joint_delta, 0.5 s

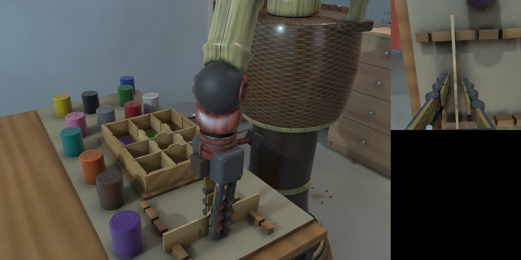R joints -42 49 40 60 0 32 34, 519 435 800, 0 0 -100, 14 -99 0, 22. Torso joints 367. Base. Camera 757 877 1257, -36 -81 -45, -91 41 0

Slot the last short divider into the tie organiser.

R500497510490500504500478 B500500500
